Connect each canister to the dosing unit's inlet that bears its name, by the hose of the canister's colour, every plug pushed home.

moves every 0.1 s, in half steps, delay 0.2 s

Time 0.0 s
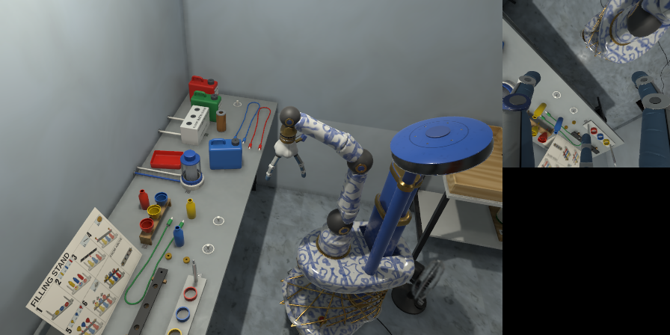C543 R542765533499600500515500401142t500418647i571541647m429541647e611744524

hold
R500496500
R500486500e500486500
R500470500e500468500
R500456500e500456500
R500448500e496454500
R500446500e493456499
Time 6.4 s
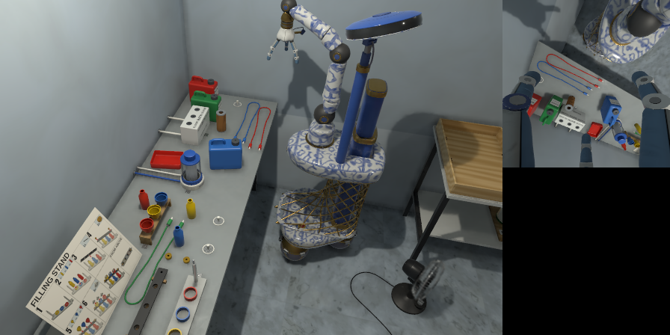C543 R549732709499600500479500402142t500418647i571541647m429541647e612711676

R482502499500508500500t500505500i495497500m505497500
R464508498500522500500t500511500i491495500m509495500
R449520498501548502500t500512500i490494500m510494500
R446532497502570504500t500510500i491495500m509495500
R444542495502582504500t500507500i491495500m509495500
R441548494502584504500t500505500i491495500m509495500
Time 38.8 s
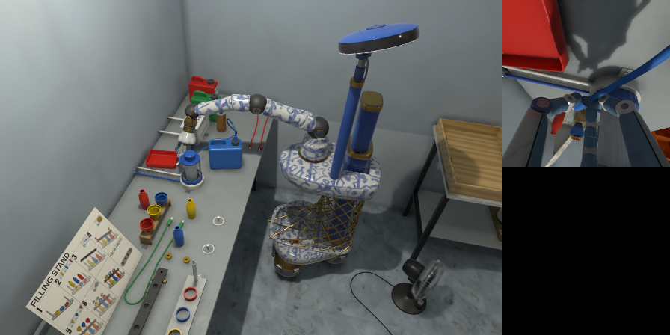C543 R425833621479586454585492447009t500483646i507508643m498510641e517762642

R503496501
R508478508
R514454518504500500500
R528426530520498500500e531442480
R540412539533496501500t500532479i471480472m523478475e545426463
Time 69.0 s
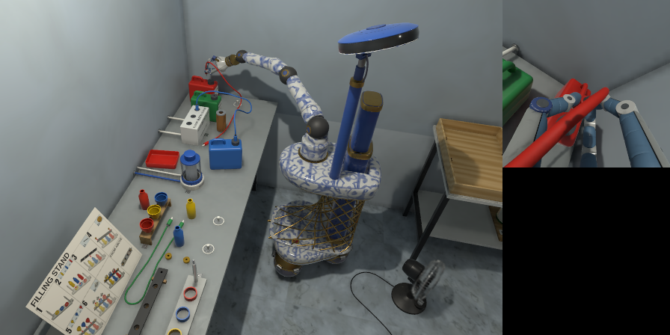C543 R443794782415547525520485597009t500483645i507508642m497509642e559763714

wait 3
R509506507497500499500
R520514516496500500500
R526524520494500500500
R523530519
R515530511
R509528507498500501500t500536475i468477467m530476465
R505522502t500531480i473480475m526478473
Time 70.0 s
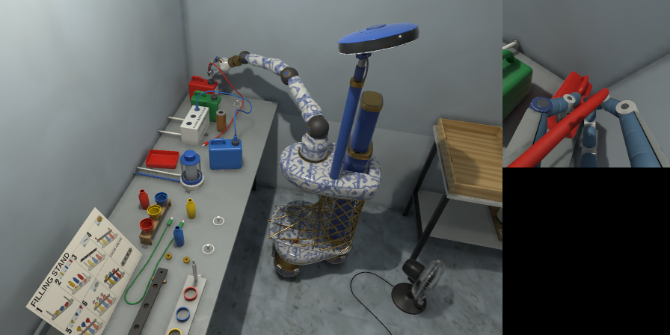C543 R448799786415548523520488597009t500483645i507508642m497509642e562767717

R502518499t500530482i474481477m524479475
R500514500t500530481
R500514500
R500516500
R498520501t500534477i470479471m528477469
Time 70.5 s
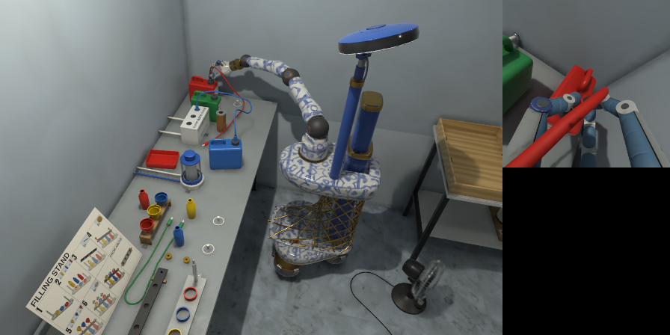C543 R449804786415548523520489597009t500483646i507508642m497509643e563768718

R498516501t500537473i467477465m531475463
Rt500540469i465475459m533474457
R498514501
hold
hold
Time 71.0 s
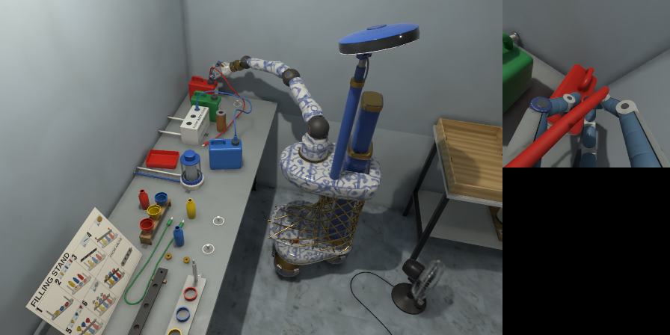C543 R449805786415547523520489597009t500483646i507508642m497509642e563769719

hold
hold
R498516501497500499500
R498528501
R496538500495500498500
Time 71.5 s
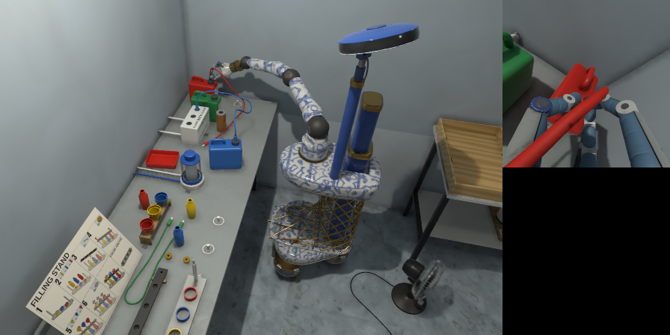C543 R449806786415548523520489597009t500483646i507508642m497509642e563769719

R496544500
R494542500494500496500
R496532502
R501520502500498496500
R504508500505498496500
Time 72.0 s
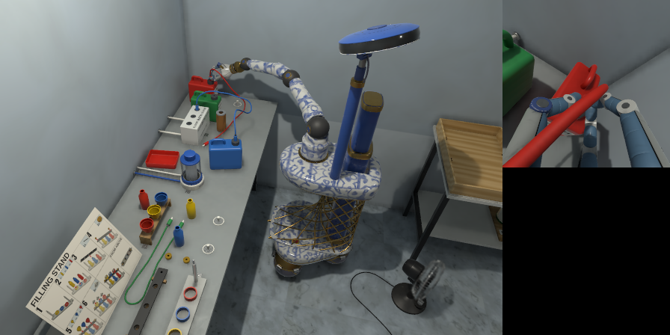C543 R449808786415547522521492598010t500483645i509508643m499510642e563771719

R504506498
hold
hold
hold
hold
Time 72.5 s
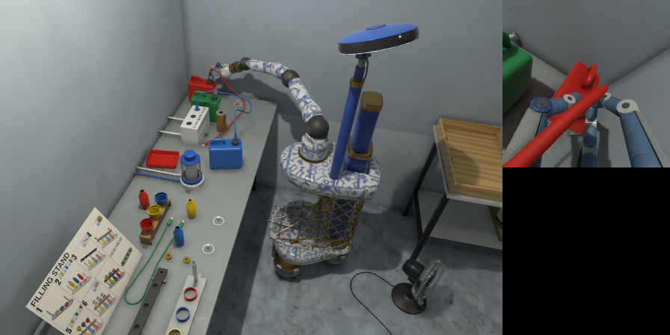C543 R448808786415547522520491597009t500484645i509508643m499510642e563771719

hold
R504504498t500531479i469480471m526478470
R502498499501498497500t500512495i488492493m510491492
Rt500499500i500500501m499500500
Rt500499500i501500500m499501500
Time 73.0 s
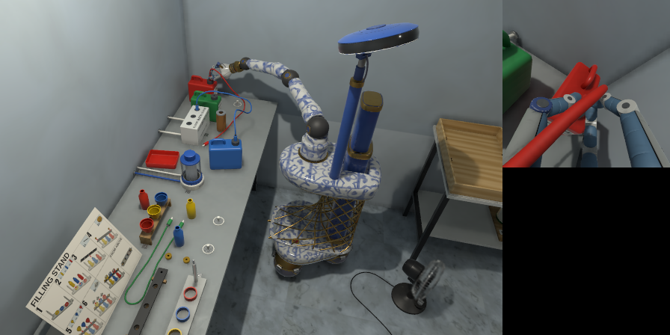C543 R448808787415548523520490597010t500483645i509508643m499510642e563770719

Rt500498500i501500500m499501500
Rt500498499i501500499m499501499
Rt500494500i505501500m493502501
Rt500494500i510502501m486504502
Rt500495501i513502502m483502503
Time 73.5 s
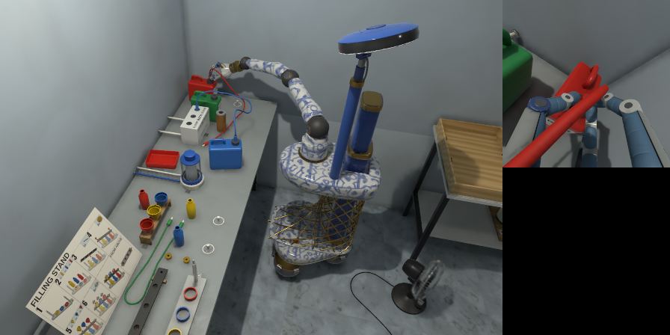C543 R449808787415548522520490598017t500479645i512512644m495512643e562770719

Rt500497501i513502503m487501503
R504496498t500498501i509501502m493499502
R522484500500502500500t500498501i501500501m497499501
R546470500i497499500m497499501
R575448497497502499500
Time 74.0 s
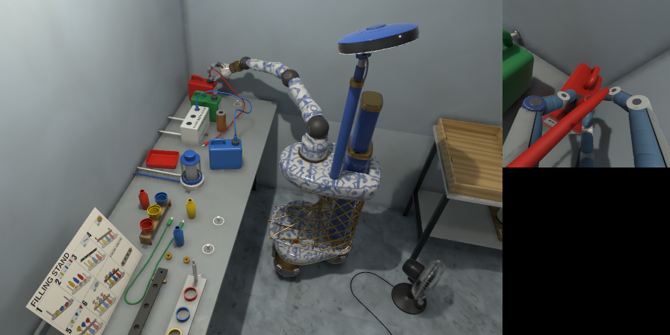C543 R449807786415548522520490598038t500474647i526514647m479513646e563770719

R592432492497502499500
R594420471495504498500
R581418451492508497500t500501500e582406457
R557422424488512497500e559396434
R536428405485516495500e531394413
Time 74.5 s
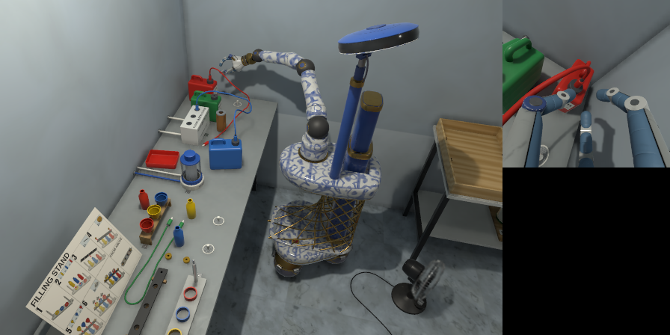C543 R471789781417550525524492597037t500473647i523513646m477513647e585748714

R513436392482520493500e504396396
R499446385479522491500e484408385
R487454382479522491500
R480462380479524491500
R474468381477526492500
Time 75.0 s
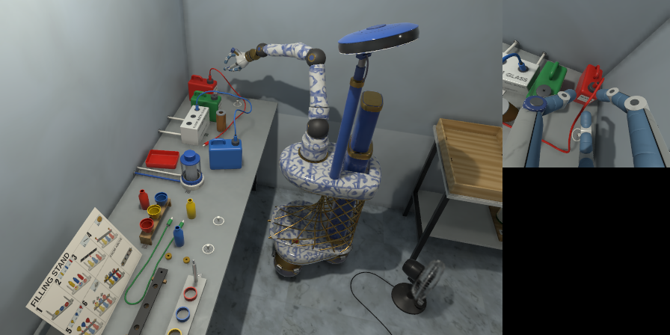C543 R474775754425558530541506591036t500474647i523513646m477513647e586723687

R471476380477526492500
R467486381476528490500
R468496383476530490500t500504500i498499500m503499500
R467510386475532491500t500506500i496498500m505498500
R468522388473532492500t500506500i496498500m505497500
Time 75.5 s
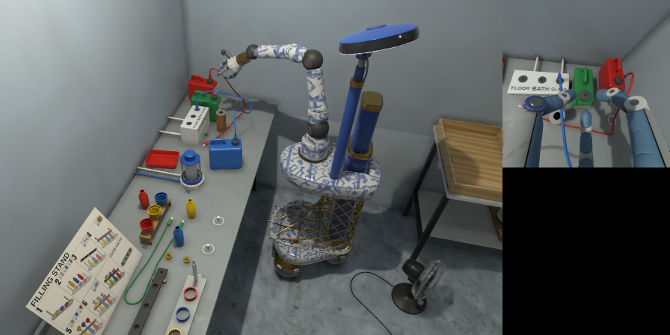C543 R468770726435569534560518578036t500474647i523513646m477513647e579715666

R470538393472532490500t500506500i496498500m505497500
R476554402472534490500t500506500i496498500m505497500e463508500
R480572411470534491500t500506500i496498500m505497500
R484584422470532491500t500506500i496498500m505497500
R489598433473530492500t500506500i496497500m505497500
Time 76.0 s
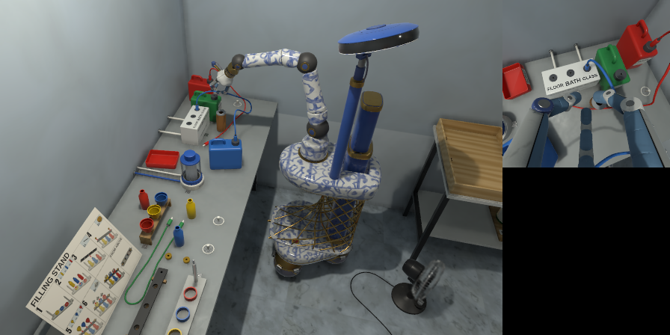C543 R462780698451581532581528552020t500484647i517510647m484509647e571715659

R492608445475528493500t500506499i496497500m505497499
R492616460480524493500t500506499i496497500m505497499e442524492
R490620472482520493500t500506500i495498500m505497500e435528475
R487622486487514495500i495498500m504498500e433532474
R487622501490510498500t500503500i495498500m505497500e432538483
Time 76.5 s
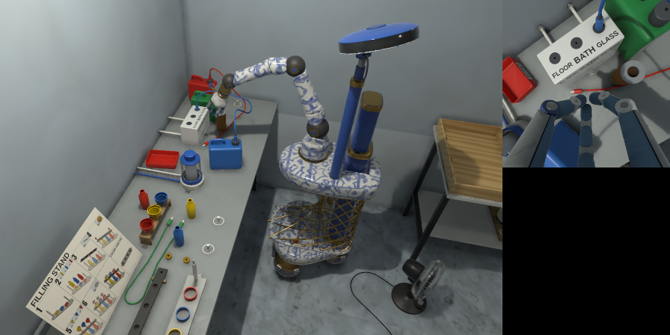C543 R459811683465591523593530522004t500493647i511506647m492505647e555722658

R487610510496508500500i495497500e438540492
R488592512496506500500i495497500e447538492
R492566512t500505497i496497497m506496496e459530491
R493544509i496497496m506496496e473522492
R498522505i496497497
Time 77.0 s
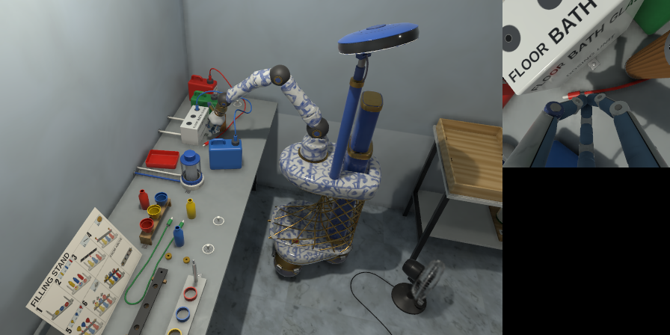C543 R456835684468593520595529514000t500494648i507505648m493504648e542730656

Ri495497497m507496496
hold
R500498500
R499500503m506496496
R498502510
R494506518
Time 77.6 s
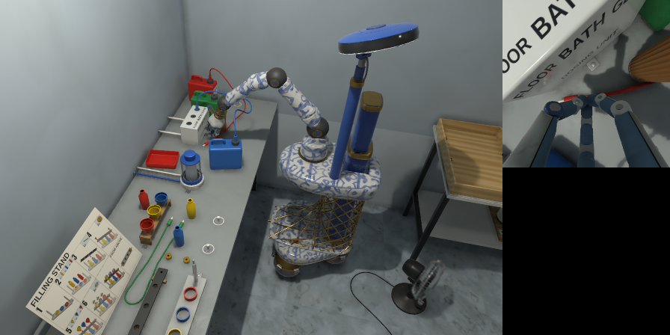C543 R455840685468593520594530514000t500494647i507505647m494505648e538733655

R494520522m506496497e484516503
R494532522t500504498e475522498
R492538517m506497497e474524496
R492536512e477524497
R496530506e481520495
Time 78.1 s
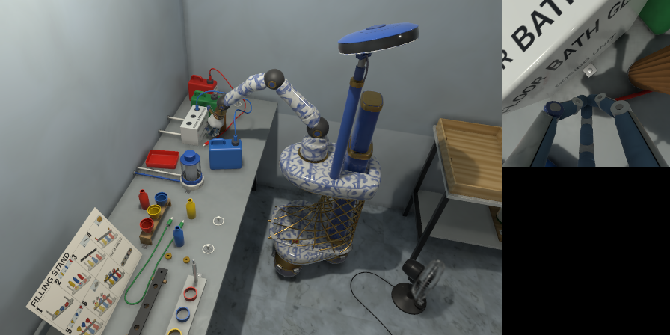C543 R454843689468593519595529514000t500494647i507505647m494505648e535736655

R496526502e485516495
R501520502500502500500e488512498
R503514501498504496500t500503497e493510499
R514506492490514481500t500520487i477486482m524486481e486516497
R525504481479526461500t500534473i462478461m538478459
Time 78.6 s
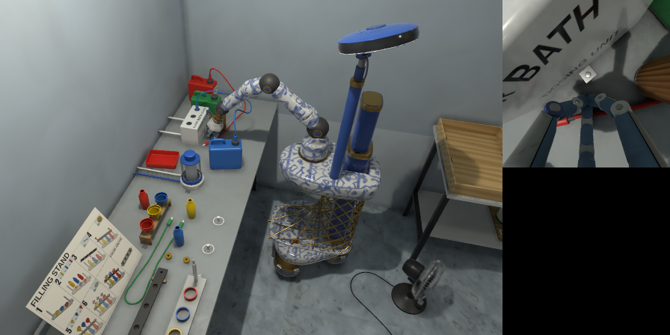C543 R453851691469593520595529513000t500494647i507505647m494505647e530741655

R528502475475532450500t500541463i457476445m543475443
R528502473474534448500
R524500470473534446500t500539464
R521498467474534448500t500539465i458475446m542473444
R521498467477530455500e461588514
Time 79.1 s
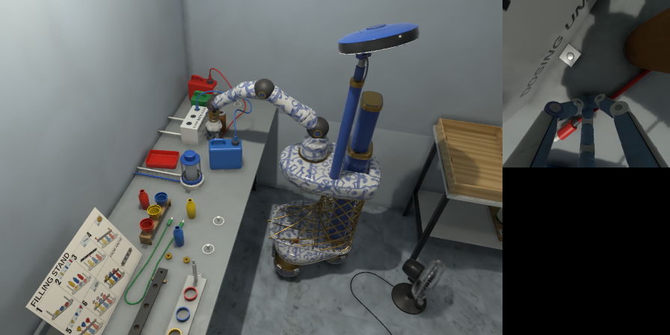C543 R459852686502600507600499490000t500497645i505504646m496505646e524750655

R521498467482522467500t500538466i459475448m542473445e469572494
R517496473490512481500t500530476i465479463m535477461e480540484
R513496486t500512492i483489488m516488487e493508490
R511494495t500491500i505502500m494501499
R510494498t500495501i502501501m496500501
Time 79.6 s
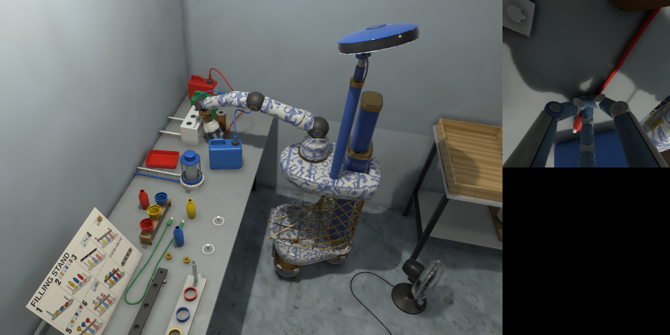C543 R465852678534593486589463473000t500497646i506504646m496505646e515768657

R510496498t500491501i507504501m493503501
R510496498t500496501i503502501m496502501
R510494498t500492500i507504500m492504500
R509494496t500489500i510506500m489506500
R506498498t500488500i511506500m489506500
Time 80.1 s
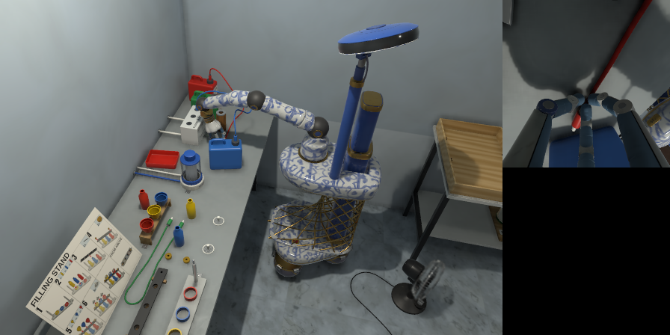C543 R468851677534593485589463472010t500487647i511507647m489506647e516764655

hold
hold
hold
Rt500498500
hold
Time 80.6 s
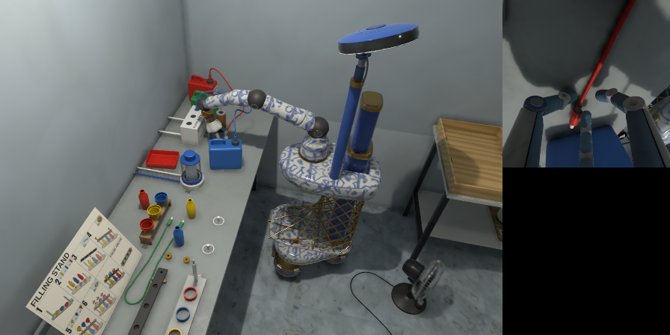C543 R469850676535593486589463472034t500475646i522513647m478513647e517763654

R502500499498500501500t500498500
R501498493492496506500t500498501
R500498485485490515500t500498501
R500496480475484524500
R502492480468480531500t500499500
R503490481465478534500t500501500
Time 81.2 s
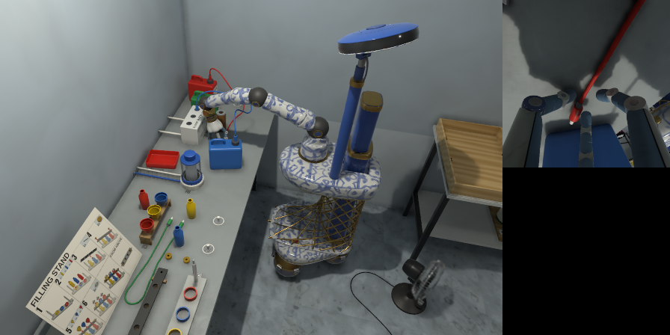C543 R469850674529594480592467479036t500473647i522513647m477513647e518760655

R502490484465478536500
R501494487468482533500
R502498490472484527500
R502506490481490517500
R501514491491496508500t500503500i497499500m502499500
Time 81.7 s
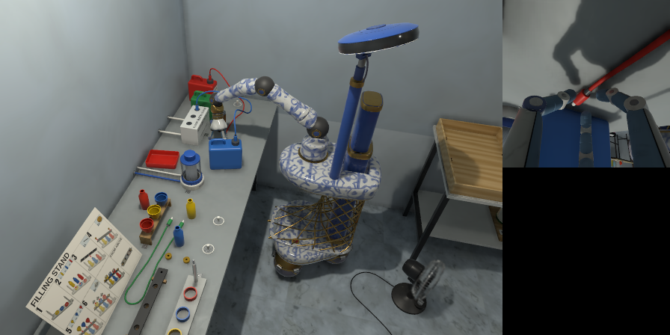C543 R469848669507590457600493503036t500474647i522513647m477513647e525750664

R500518494t500505500i496498500m504498500
R501516497t500505500i496498500m504498500
R500514500t500505500i497497500m504498500
R500514500t500505500i498498501m504498500
R499514498t500506500i500498502m504498500
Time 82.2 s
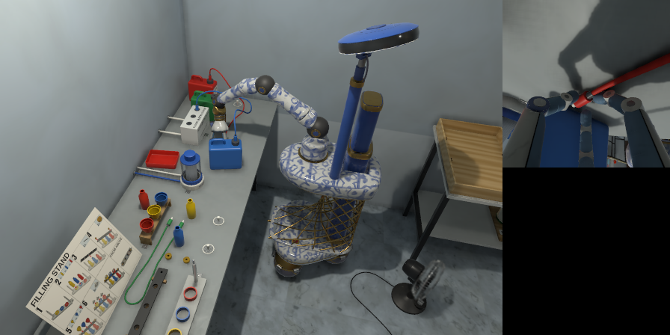C543 R469851668504587451600499507026t500479647i516511645m481511647e526751668

R501516497t500500499i505500502m504498500
R500516496m504497500
R500518496t500499499m504497500
R500516496499500498500m505497500
R501512497t500507497i498495499m511494494
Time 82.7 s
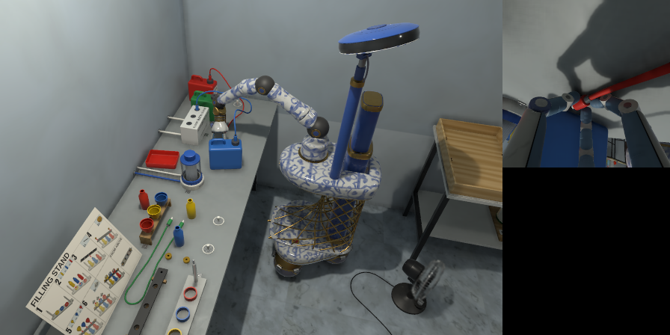C543 R469852668504587451600500507017t500481646i510509643m486508647e526751668

R501498497t500523488i480484485m529483477
R500478496t500536475i467477466m540476456
R501452497t500539470i464476459m537475455
R500434500t500536474i470479468m528477468
R500424500t500531480i474481476m522478477
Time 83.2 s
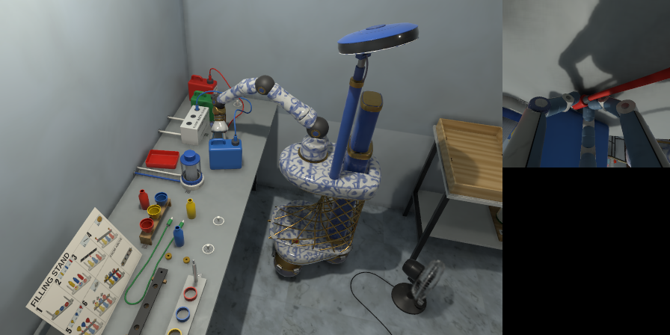C543 R469850667504587451600499507009t500481646i507507642m496508643e526751667

R500424500t500532478i472479472m524476473
R500450500t500536474i469477466m527474468
R500480500t500539470i467476460m530473462
Rm530472462
R501500502m529472463
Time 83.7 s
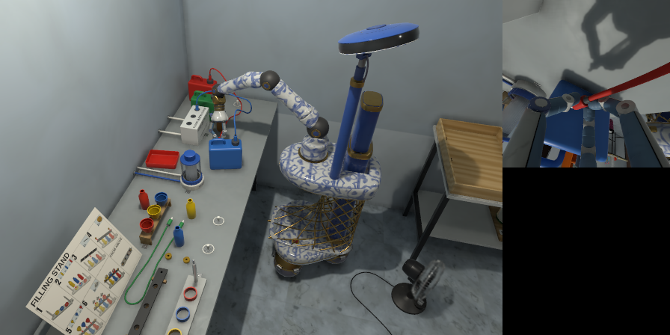C543 R469834667504587451600499507009t500482645i506508642m496508643e531743665

hold
hold
hold
Rt501539469m528471464
hold
R501490502506498500500
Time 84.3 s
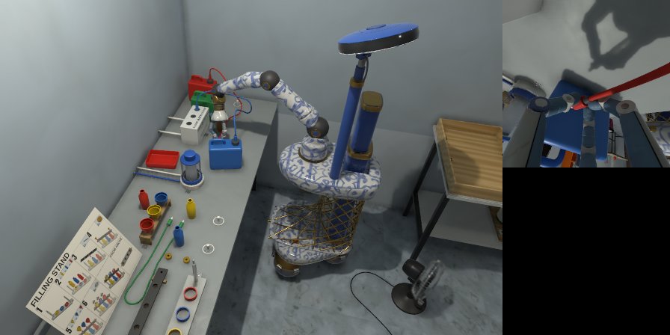C543 R469834668504587451600499507008t500482645i506508642m496508643e531743665

R503472503515496500500t501539469m527470465
R509450505530494500500
R512430508545492498500t501538470m527470466
R507420512554490499500
R500418515556488500500
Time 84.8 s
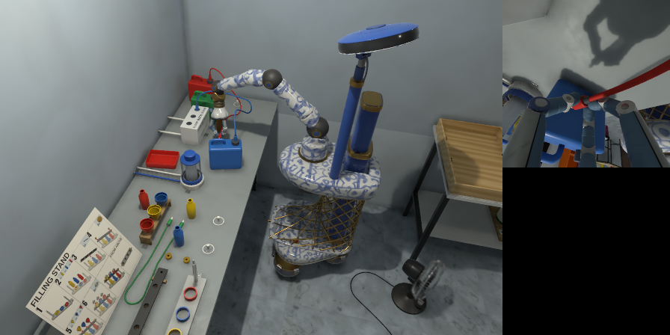C543 R470827669506593465599498510008t500482645i506508642m496508643e534739661

R491422519556486500500t501539469m526470466
R480428524555484503500
R466436527554478505500t501539469m526469467
R456446529552474511500
R447456533549470512500t501539469m525469468
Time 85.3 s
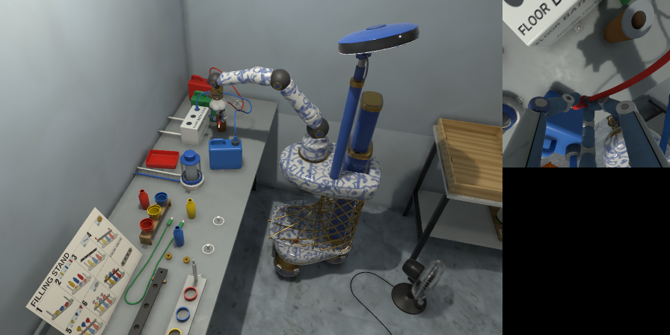C543 R468808675505599513598493519008t500482645i505508641m495508643e541730645

R441464536547468513500t501539469
R436470538545466514500t501539469
R433476537544464516500t501539469
R430482540544462516500t501539469m525468469
R427488542541460515500t500538471i468476461m536475455
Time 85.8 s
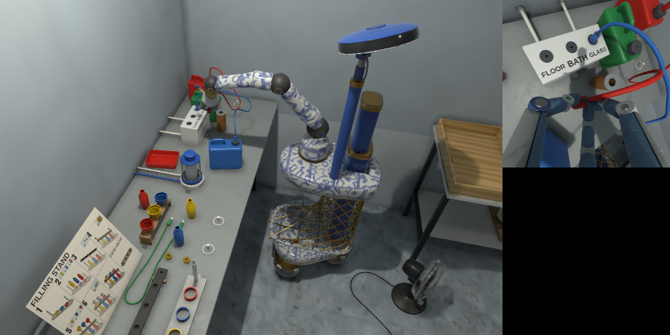C543 R453797685485586550590491542008t500482645i505508641m495507644e541730637

R424498545539460516500
R421508549539462516500e473526492
R427524548534466514500
R440540547528474510500
R455544538521482509500
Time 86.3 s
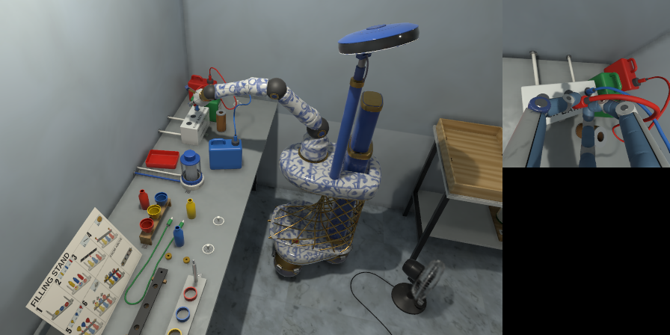C543 R431796698453559566573483567008t500482645i504509641m494507644e535737633

R470540528516486506500e467546473
R485526517e478534474
Re489518485
hold
R500502500
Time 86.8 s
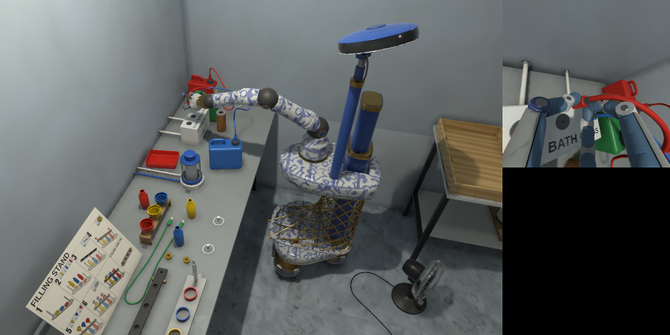C543 R424804704445550567567478571008t500482645i503509641m494507644e528745629

hold
hold
Rt500536474i471476466m534476459
Rt500532479i475479473m530478467
Rt500529483i478480479m527480473
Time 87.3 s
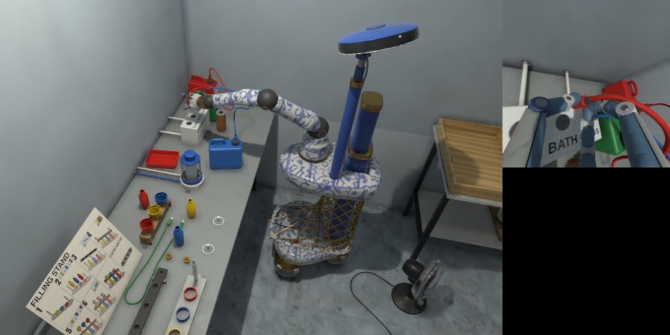C543 R424804704444549567567478571008t500482645i503509641m494507644e527746629

Ri478480478
hold
hold
Rt500532479i475479473m531478467
Rt500534477i473478470m532477464
